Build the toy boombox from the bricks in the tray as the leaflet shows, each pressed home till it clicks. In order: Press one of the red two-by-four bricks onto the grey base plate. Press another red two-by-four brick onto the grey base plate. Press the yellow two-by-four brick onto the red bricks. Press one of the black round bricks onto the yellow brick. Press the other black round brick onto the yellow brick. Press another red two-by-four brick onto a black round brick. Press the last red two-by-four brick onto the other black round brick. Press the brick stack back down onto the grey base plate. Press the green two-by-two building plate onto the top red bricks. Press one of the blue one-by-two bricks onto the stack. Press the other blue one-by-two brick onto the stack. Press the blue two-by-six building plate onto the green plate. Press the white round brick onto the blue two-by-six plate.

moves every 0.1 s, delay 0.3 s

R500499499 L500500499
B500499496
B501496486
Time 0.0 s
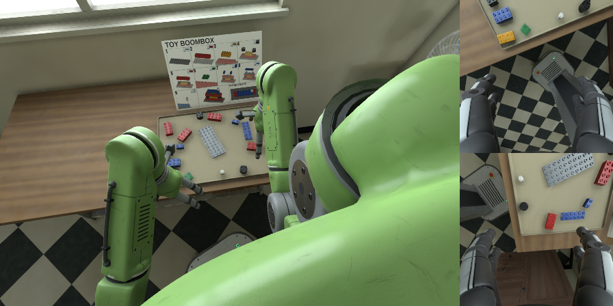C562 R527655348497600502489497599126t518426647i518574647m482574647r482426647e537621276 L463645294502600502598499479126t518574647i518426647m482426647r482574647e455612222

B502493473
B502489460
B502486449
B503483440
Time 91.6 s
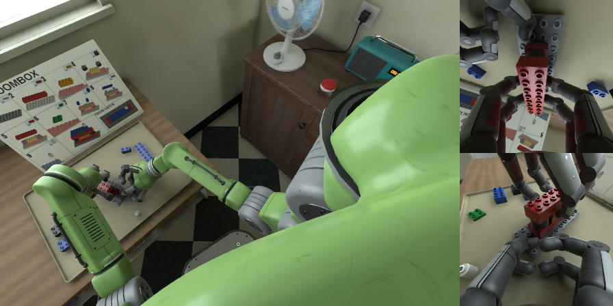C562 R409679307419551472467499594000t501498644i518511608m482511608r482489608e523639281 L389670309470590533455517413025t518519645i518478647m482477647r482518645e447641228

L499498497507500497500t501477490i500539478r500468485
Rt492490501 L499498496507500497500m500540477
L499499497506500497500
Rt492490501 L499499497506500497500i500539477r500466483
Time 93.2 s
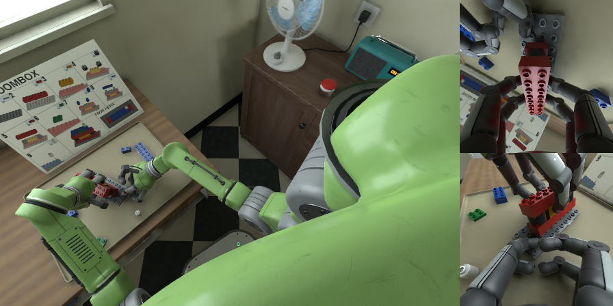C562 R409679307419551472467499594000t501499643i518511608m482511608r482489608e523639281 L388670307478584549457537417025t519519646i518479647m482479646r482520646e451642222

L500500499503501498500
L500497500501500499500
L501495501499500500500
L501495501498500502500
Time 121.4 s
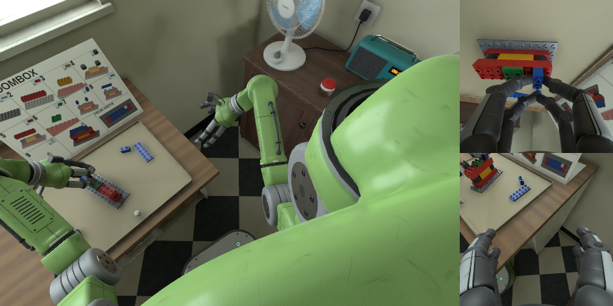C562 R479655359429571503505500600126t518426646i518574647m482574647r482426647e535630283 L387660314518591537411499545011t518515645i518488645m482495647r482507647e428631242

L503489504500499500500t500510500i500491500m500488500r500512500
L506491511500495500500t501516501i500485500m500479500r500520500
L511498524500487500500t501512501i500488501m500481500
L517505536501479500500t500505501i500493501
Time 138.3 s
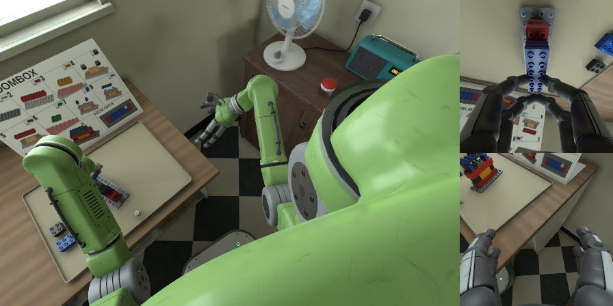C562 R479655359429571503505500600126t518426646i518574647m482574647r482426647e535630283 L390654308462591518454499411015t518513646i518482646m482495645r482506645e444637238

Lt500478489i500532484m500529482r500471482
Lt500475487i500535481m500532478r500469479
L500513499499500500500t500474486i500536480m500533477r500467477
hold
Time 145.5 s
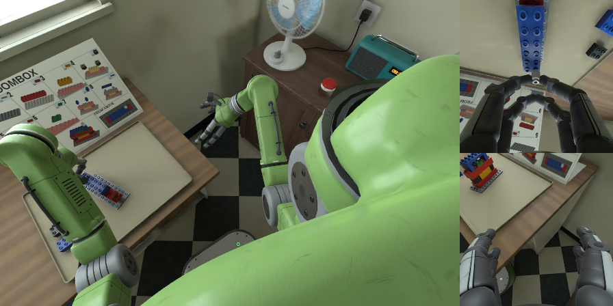C562 R479655358429571503505500600126t518426646i518574647m482574647r482426647e536630283 L381650310464592517454498411009t518511646i518486645m482494645r482504646e438633244

hold
L501501499
hold
L500501499
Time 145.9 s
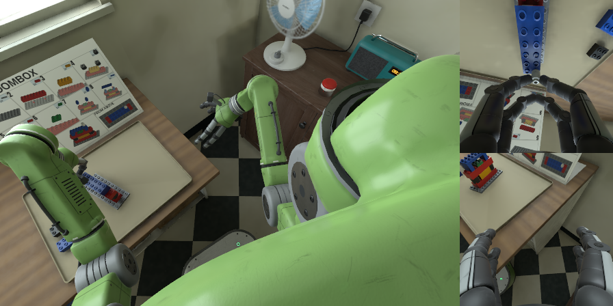C562 R479655358429571503505500600126t518426646i518574647m482574647r482426647e536630282 L381651311465592516453498412009t518511646i518486645m482494645r482504646e438633244

hold
hold
hold
L500503499
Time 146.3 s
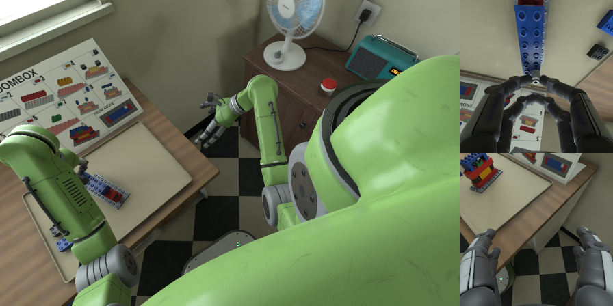C562 R479655358429571503505500600126t518426646i518574647m482574647r482426647e536630283 L381652311465592516453498412009t518511646i518486645m482494645r482504646e438633244

L500506499
L500508499
L500508499
L500508499
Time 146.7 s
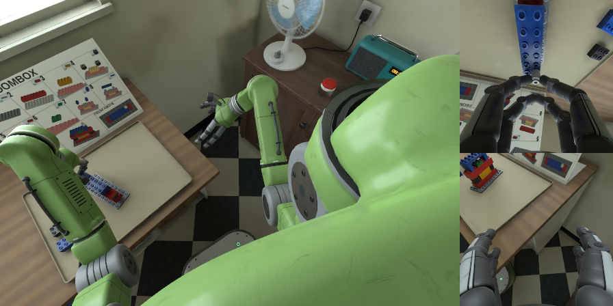C562 R479655358429571503505500600126t518426646i518574647m482574647r482426647e536630283 L381652311465592516453498412009t518511645i518486645m482494645r482504646e438634244

hold
hold
hold
L500504499t500488495i500519492m500518490r500481490
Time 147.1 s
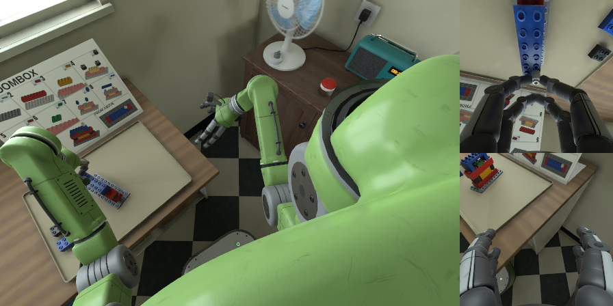C562 R479655359429571503505500600126t518426646i518574647m482574647r482426647e535630283 L380653311465592517453498412009t518511645i518486645m482494645r482504646e437634244

L500501499t500499500i500501500m500501500r500499500
L500500499t500501500i500499500m500499500r500501500
L500499499t500501500i500499500m500499500r500501500
L500495498t500501499i500499499m500499499r500501499
L500490498t500502499i500498499m500498499r500502499
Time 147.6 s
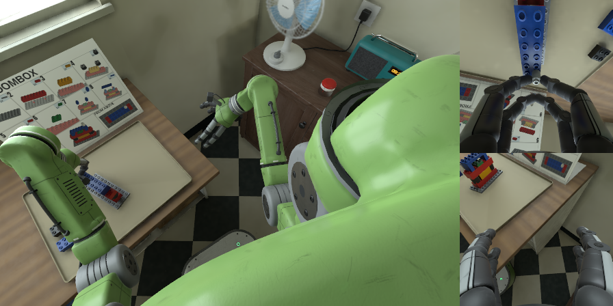C562 R479655359429571503505500600126t518426646i518574647m482574647r482426647e535630283 L381653311466592516453498412010t518512646i518486645m482493646r482504646e437634244

L500485499t500509500i500491501m500488500r500513500
L501480497t500515501i500485502m500482501r500521501
L502468486t500518501i500481502m500478501r500524501
L504460474t500517501i500482501m500480501r500521501
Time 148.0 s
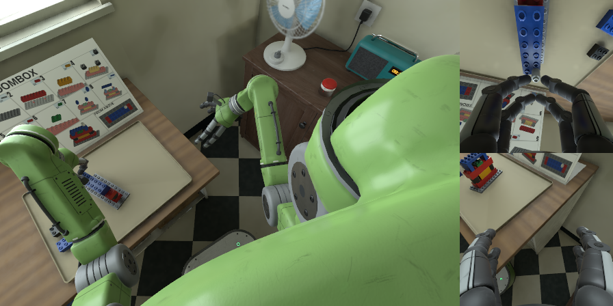C562 R479655358429571503505500600126t518426646i518574647m482574647r482426647e536630282 L381651310465592516453498412014t518514645i518484645m482491646r482507646e438633244

L506465463t500510500i500489500m500487500r500513500
L506476458t501504500i500496500r500507500
L504487466i500501500
L503494479
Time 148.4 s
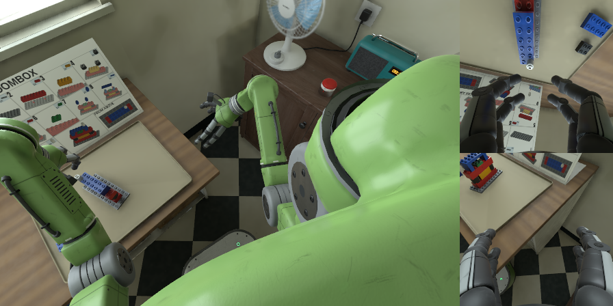C562 R480655358429571503505500600126t518426646i518574647m482574647r482426647e536630282 L381640306465592517453498412048t518531646i518468647m482472647r482528647e437628244

L501498491
hold
hold
hold
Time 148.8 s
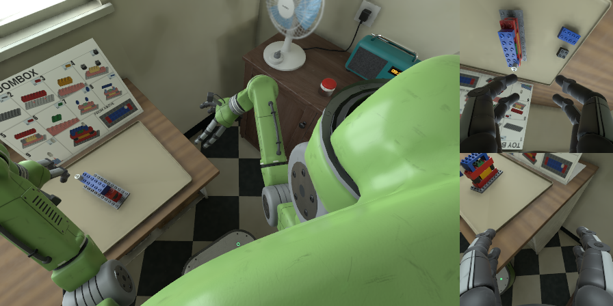C562 R479655359429571503505500600126t518426646i518574647m482574647r482426647e535630283 L384631292465592517453499412061t519538646i518461647m482463647r482537647e440625236

hold
hold
hold
L501500499
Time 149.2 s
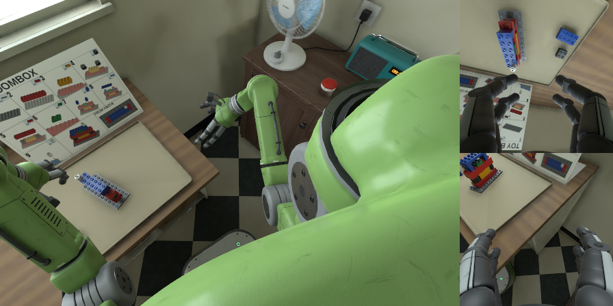C562 R479655358429571503505500600126t518426646i518574647m482574647r482426647e536630282 L384631291465592516453498412060t519538646i518462647m482462647r482537647e441625235

hold
hold
hold
hold
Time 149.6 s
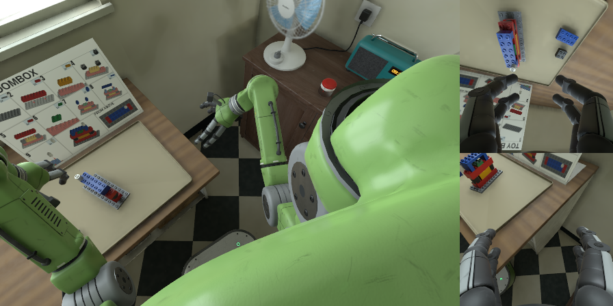C562 R479655359429571503505500600126t518426646i518574647m482574647r482426647e536630283 L384631291465592516453498412060t519538646i518462647m482462647r482537647e441625235

hold
hold
hold
hold
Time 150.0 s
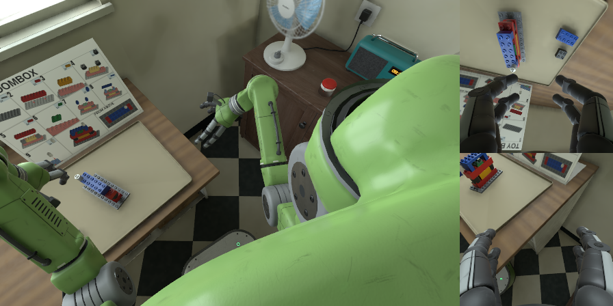C562 R479655359429571503505500600126t518426646i518574647m482574647r482426647e536630283 L384631291465592516453498412060t519538646i518462647m482462647r482537647e441625235

hold
hold
hold
hold
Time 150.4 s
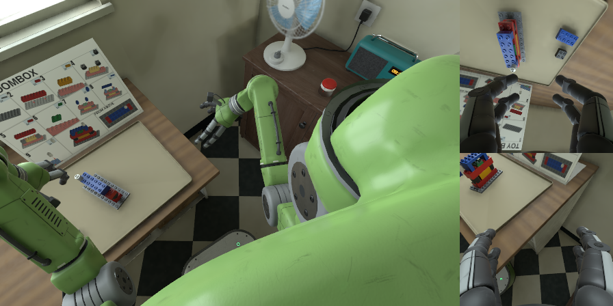C562 R479655359429571503505500600126t518426646i518574647m482574647r482426647e536630283 L384631291465592516453498412060t519538646i518462647m482462647r482537647e441625235

done
